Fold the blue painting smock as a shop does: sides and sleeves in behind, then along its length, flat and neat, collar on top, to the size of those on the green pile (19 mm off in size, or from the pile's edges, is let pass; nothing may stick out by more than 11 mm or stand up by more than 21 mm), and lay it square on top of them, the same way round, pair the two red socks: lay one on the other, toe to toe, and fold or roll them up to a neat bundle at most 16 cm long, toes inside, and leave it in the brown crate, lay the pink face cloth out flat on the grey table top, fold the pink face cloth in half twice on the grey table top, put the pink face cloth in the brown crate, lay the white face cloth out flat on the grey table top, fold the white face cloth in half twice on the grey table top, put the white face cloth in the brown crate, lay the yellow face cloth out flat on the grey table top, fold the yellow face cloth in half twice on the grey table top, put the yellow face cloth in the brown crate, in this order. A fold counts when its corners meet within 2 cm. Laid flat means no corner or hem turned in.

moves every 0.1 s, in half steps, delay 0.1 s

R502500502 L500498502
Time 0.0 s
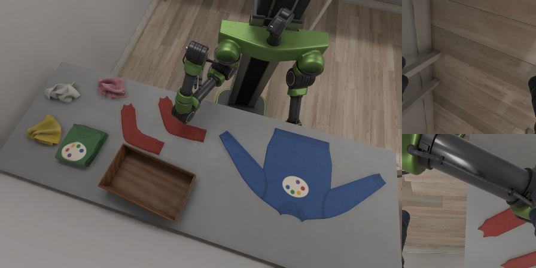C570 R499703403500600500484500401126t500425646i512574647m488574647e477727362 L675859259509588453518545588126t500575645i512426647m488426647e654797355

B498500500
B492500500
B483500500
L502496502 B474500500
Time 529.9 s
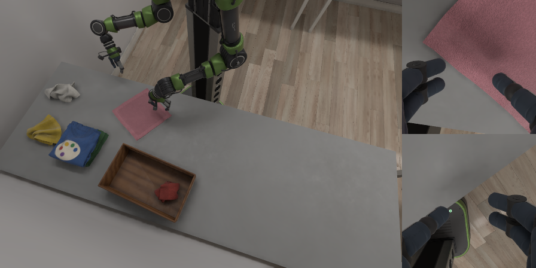C570 R372740441489599490433500575042t500470646i512529647m488529647e449673482 L440749380499600500402499518049t500533645i512468647m488467646e535670406

R498496406503500494500 L461478453500522500500t500491498i500507499m500506499
R498494406503500496500 L464476451500522500500t500497500i500502500m500502500
R498494408503500496500 L464476451500524500500t500501500i500501500
R498496408503500494500 L463476453500524500500t500503501i500498500
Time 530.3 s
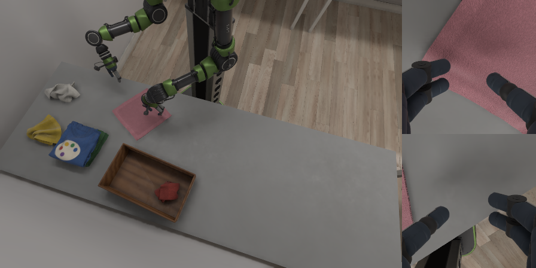C570 R371739424492599493433500575042t500470646i512529647m488529647e440674481 L432746371499600500405499532037t500527645i512473646m488472646e525672404

R498498408503500494500 L461480453498524500500
R499506411503500494500 L456492450498524498500i500499500
R502516415 L448506448500526500500
R504522419503500496500 L444514446500528500500
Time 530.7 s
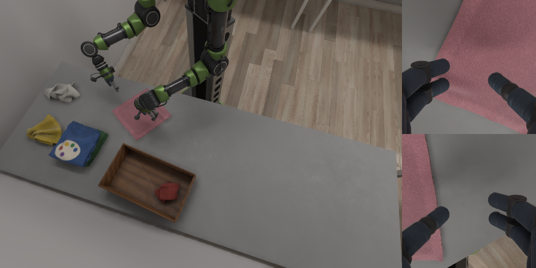C570 R371740405495600496433499575042t500470646i512529647m488529647e429673472 L424743361500600500412500547041t500530645i512471646m488471646e510674397

R504526419503500496500 L442518445500530500500
R504526419503498496500 L442516445500530500500
R504526419501498496500 L440516445500530500500
R504524419501498496500 L440516445500530500500
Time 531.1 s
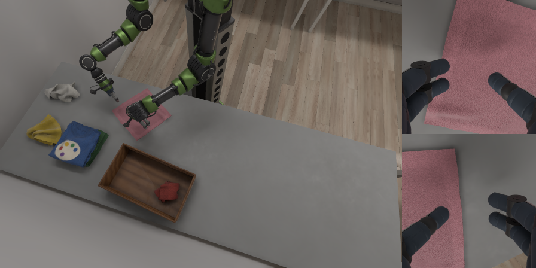C570 R371744392497600499433499574042t500470646i512529647m488529647e422672465 L415746352500600500421500561041t500530645i512471646m488471646e499672389

R505524424503500496500 L444516450500528500500
R503516448 L463510465
R502506476 L484504485500508502500
L498498498
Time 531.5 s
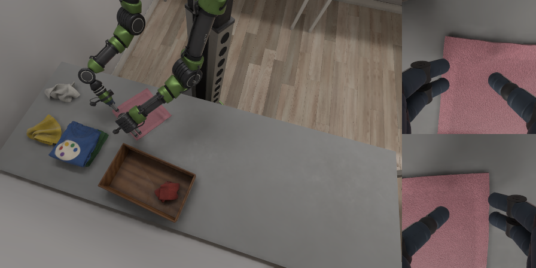C570 R372749379500600501433499574042t500470646i512529647m488529647e415668454 L405749343500600500432500573041t500530645i512471646m488471646e484668378

R504496503
hold
L502500500
R500504498 L499504494500502500500
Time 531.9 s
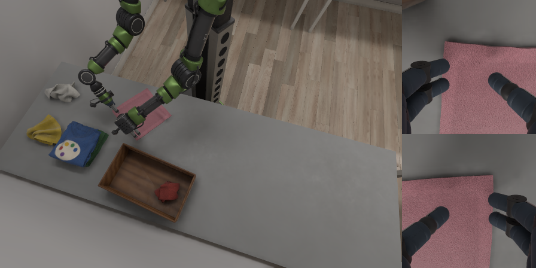C570 R372749378499600500433499574042t500470646i512529647m488529647e415668454 L404749343499600500433499574041t500530645i512471646m488471646e484668378

R499506496500504500500 L498506489500504500500
R501506496 L497504491
hold
hold
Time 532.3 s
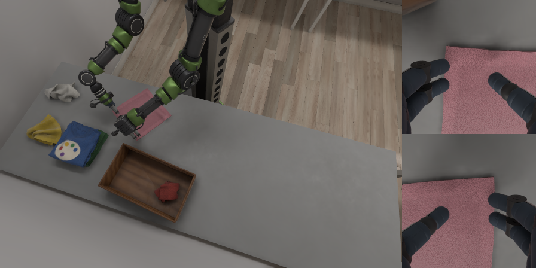C570 R372750378500600500434499575042t500470646i512529647m488529647e415667453 L404750341499600500434499575041t500530645i512471646m488471646e483667376

hold
hold
hold
R500498500
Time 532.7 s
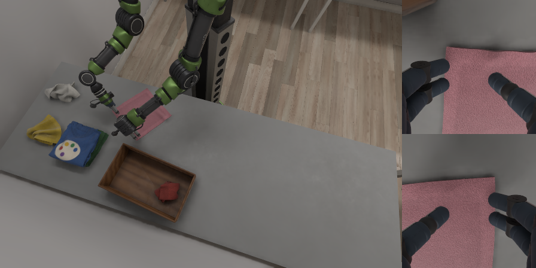C570 R372750378499600500434500575042t500470646i512529647m488529647e415667453 L404750341499600500434499575041t500530645i512471646m488471646e483667376

hold
hold
hold
R502502502 L502504500
R502516502e495516495 L502518500e494516497
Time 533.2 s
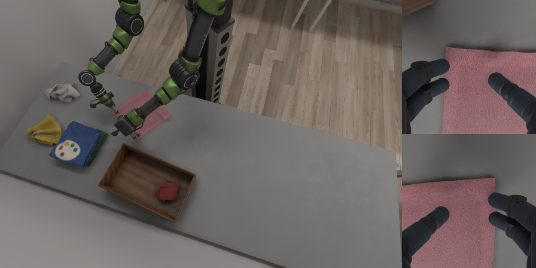C570 R372750377499600500434500575042t500470646i512529647m488529647e415667453 L404750341499600500434499575041t500530645i512471646m488471646e483667376

R500534500e495534495 L502534500e496534497
R500544500e496546497 L502544502e498548500
R500540500e496544497 L502538502e498544500
R502524502e498528498 L502524502e496528499
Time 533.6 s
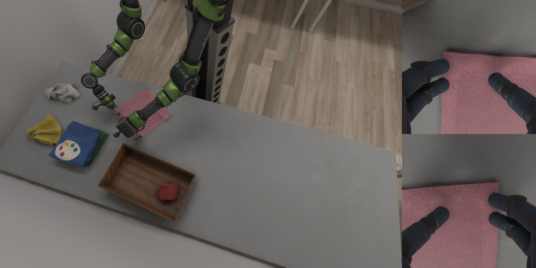C570 R372756377500600500434500575042t500470646i512529647m488529647e414672453 L404756341499600500434499575041t500530645i512471646m488471646e482671376

hold
hold
hold
hold
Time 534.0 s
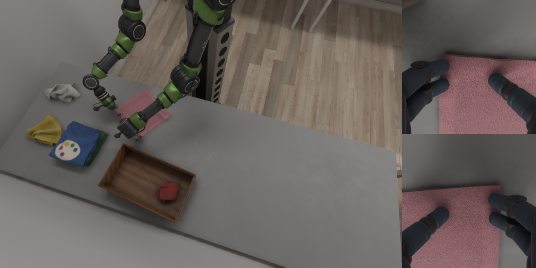C570 R372758378500600500434500575042t500470646i512529647m488529647e415676453 L404758341499600500434499575041t500530645i512471646m488471646e483675376

hold
R500502500 L500502500
R500504500 L500504500
R500506502 L500506502498500498500
R500506502498500498500 L500506502
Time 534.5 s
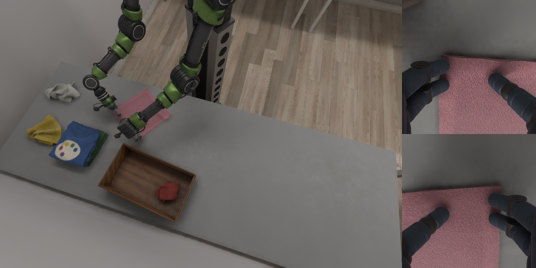C570 R372759377499600500434500575042t500470646i512529647m488529647e414676453 L404759341499600500434499575041t500530645i512471646m488471646e482675376

R502508502 L498506502
R500506502 L498506500
R502506502 Lt500501500
hold
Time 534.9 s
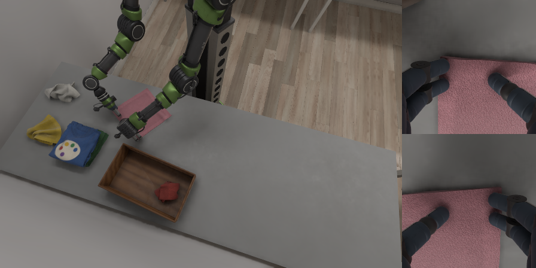C570 R371760377500600500434501575042t500470646i512529647m488529646e414675452 L403760341500600500434500575041t500529645i512471646m488471646e481674376

Ri500501500 Lm500499500
Rm500501500
Lt500502501
Rt500505500i500497501m500497501 L502504502t500497500i500504500m500503500
R502504500i500496501m500496501 L499504504t500496500m500504500
R504504499t500505500 L499504506t500495500i500505500
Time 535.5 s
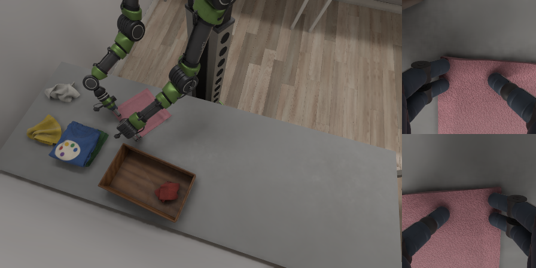C570 R371760377500600500434500575039t500471646i512528647m488528646e413675452 L403760341500600500434500575039t500529645i512472646m488472646e481674375

R507504497t500506500i500495500m500495500 L497504506i500504500m500504500
R509504495t500506500i500494500m500494500 L497504506t500496500i500504500m500504500
R509504495t500506500 L497504506t500496500i500504500m500504500
R509504495t500506500i500495500m500495500 L497504508t500496500i500504500m500504500
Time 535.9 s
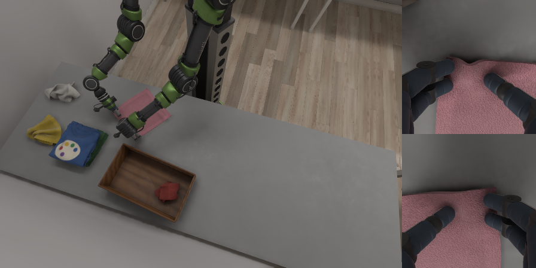C570 R372760377500600500434500575029t500477646i512523647m488523647e413675452 L402760342500600500434500575030t500524645i512477646m488476646e480674376

R509504495t500506500i500495500m500495500 L497504508t500496500i500504500m500504500
R509504495t500506500i500495500m500495500 L499504508t500496501i500504501m500504501
R509504497t500506499i500495500m500495500 L499504508t500497501i500504501m500504501
R509504497t500506499i500495500m500495500 L499504508t500497500i500504500m500504500
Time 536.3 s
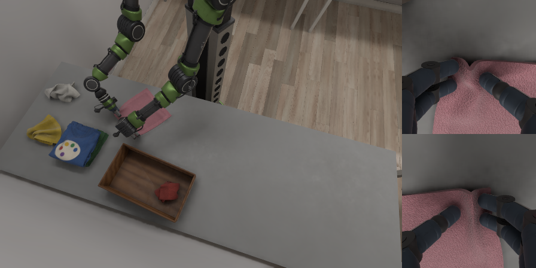C570 R373760375500600499434501575016t500484646i512517647m488517646e414675451 L401760343500600500434500575020t500518645i512482647m488481647e480674376

R509504497t500506499i500495500m500495500 L497504508t500496500i500506500m500505500
R507504495t500505500i500495500m500495500 L497504508t500496500i500506500m500506500
R507504495t500505500i500495500m500496500 L497504508
R507504495t500505500i500495500m500495500 L497504508t500496501i500505500m500505500
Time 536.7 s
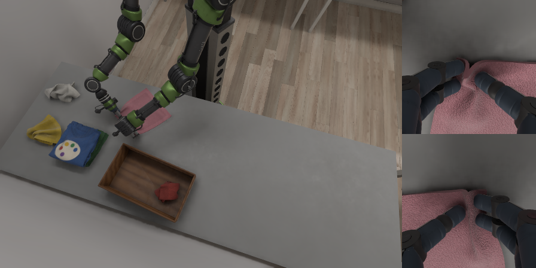C570 R374760374500600500434501575008t500488646i512513647m488513646e414675451 L400760344500600500434501575011t500514645i512487647m488485647e480674376

R509504497t500506500i500495500m500495500 L497504508t500496501i500505500m500506500
R509504497t500504500i500494500m500494500 L499504508t500496501i500505500
R507506497t500501499i500499499m500494499 L499506506t500495500i500506499m500506499
R506506499t500509496i500493497m500493497 Lt500494500i500507499m500507499
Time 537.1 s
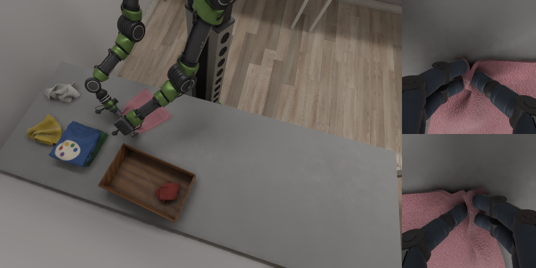C570 R375759374500600499434501575005t500489647i512511648m488512648e414675451 L400759345500600499434501575005t500510646i512490648m488488648e479674376

Rt500519491i500485494m500486494 Lt500499500i500505499m500503499
Rt500528484i500478490m500480490 Lt500489495i500511496m500511496
Rt500529483i500477489m500479489 Lt500479489i500519491m500519492
Lt500472483i500525487m500525488
hold
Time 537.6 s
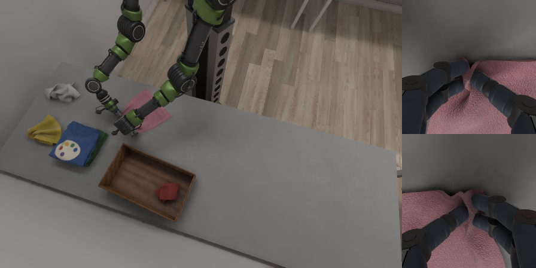C570 R375760373500600499434501575001t500492646i512510647m488509646e414675450 L399759345500600499434501575002t500509646i512491648m488489647e479674376

Rm500480490 Li500524488
hold
L504504503
R506496503497498504500 L505498505497500504500
R507488505495498507500 L507490505494500509500
R509482506492500511500 L509482508492500511500
R509476508490500512500 L509476508490500512500
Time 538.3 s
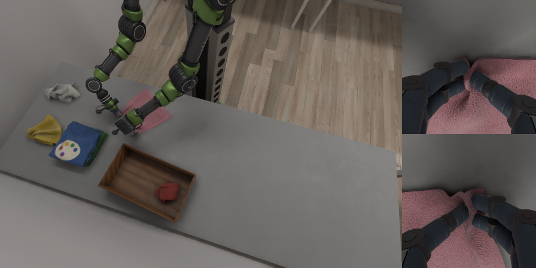C570 R375759373498600498434500575000t500492646i512510647m488509646e416676452 L400759346498600498434500575002t500509646i512491648m488489647e481675378

R509474508490500512500 L507474507490500512500m500523489
R507474507490500512500 L509476506490500512500
R509474508489500514500 L509474508489500514500
R510474510487500518500 L511472508487500518500
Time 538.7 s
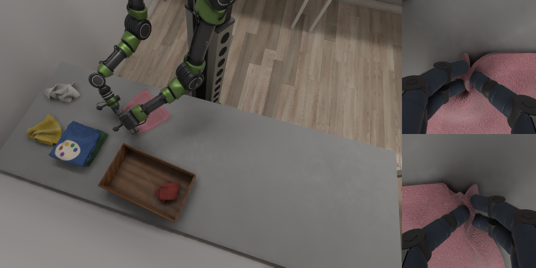C570 R376755374491599492434500575000t500493645i512509647m488509646e421679458 L401755346491599492434500575001t500509646i512491648m488490647e488678383

R514472511484500520500 L512470510484502520500
R516470511482500519500 L514470513484502522500
R516470511482500519500 L514472513484500522500
R514472513484500522500 L514472511484500522500
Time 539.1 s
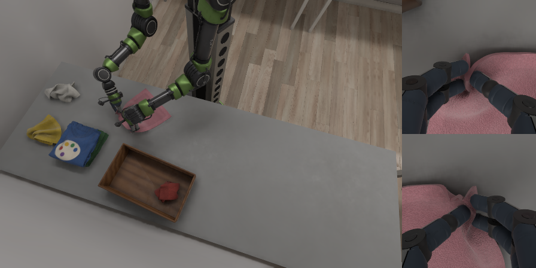C570 R378750376480597483434499575000t500493645i512509647m488509646e428681467 L402750348480596483434499575001t500509646i512491648m488490647e498681389

R516474513482500523500 L516474513482500521500
R518474515479500525500 L518474513479500525500
R521474518479500527500 L522476516479500527500
R521474518479502527500 L521474518479500527500
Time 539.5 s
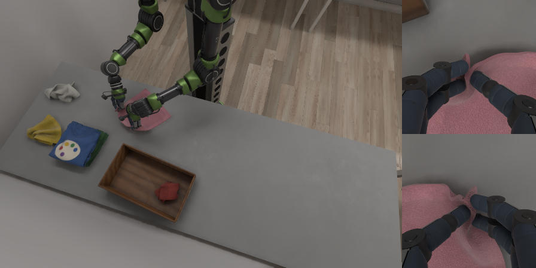C570 R380745377467590473434499575000t500493645i512509647m488509646e435682477 L405745350467590473434499576001t500509646i512491648m488490647e508682395

R523474518479500527500t500525485 L521474518479500527500
R522476516479500525500 L520476516479500525500
R514484513485500518500 L514484511487500518500
hold
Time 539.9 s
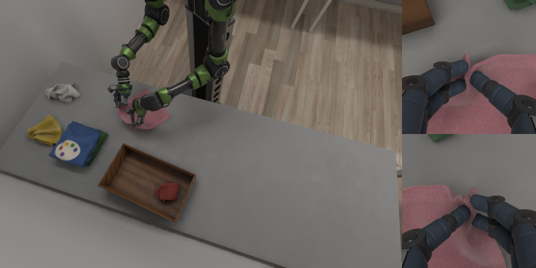C570 R384740380453580462434498575000t500493645i512509647m488509646e442681488 L408740352453580462435498576001t500509646i512491648m488490647e520682402

hold
hold
hold
hold
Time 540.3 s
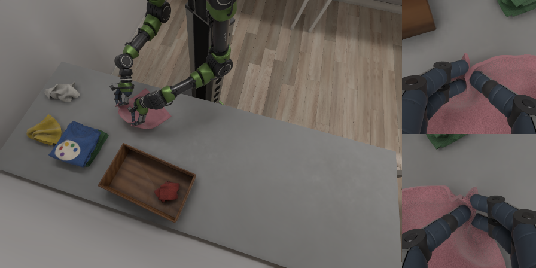C570 R384739381450576459434498576000t500493645i512509647m488509646e444681490 L408739353450577460435497576001t500509646i512491648m488490647e522681403

L504498503 B497500500
B486501500
B470502500
B456503500
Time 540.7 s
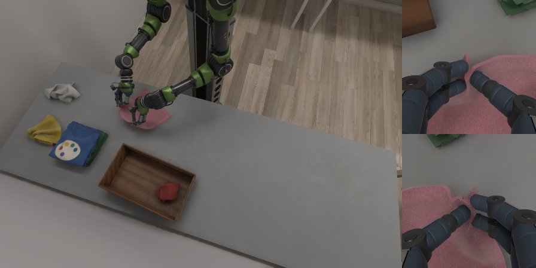C570 R385740382451577459434498576000t500493645i512509647m488509646e445681492 L410740354451577460435497576001t500509646i512491648m488490647e524681405

L511492508498500502500 B449503500
B448503500
B454503500
B466502500
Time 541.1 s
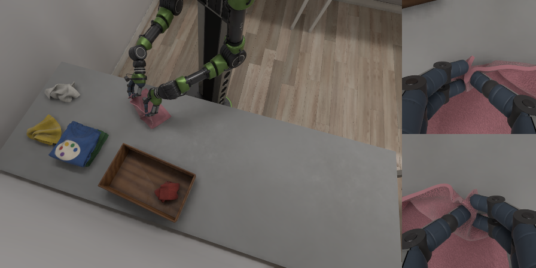C570 R403738396450576459434498576000t500493645i512509647m488509646e462681506 L428738368450576459435498576001t500509646i512491648m488490647e541681418

B483501500
hold
hold
R496502497
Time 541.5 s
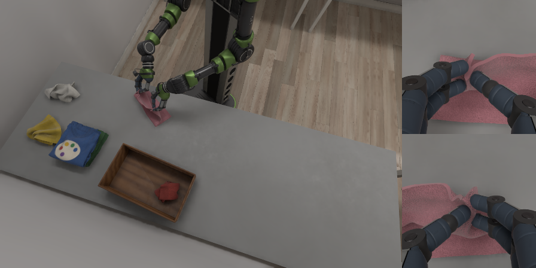C570 R410739401450576459434498576000t500493645i512509647m488509646e469681510 L434739373450576459435498576001t500509646i512491648m488490647e547681424

hold
hold
hold
hold
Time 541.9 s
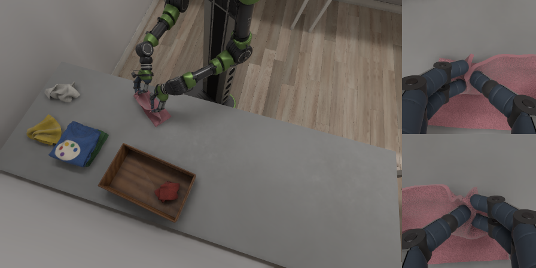C570 R409739401450577459434498576000t500493645i512509647m488509646e469681511 L434739373450577459435498576001t500509646i512491648m488490647e547681424

hold
hold
hold
hold
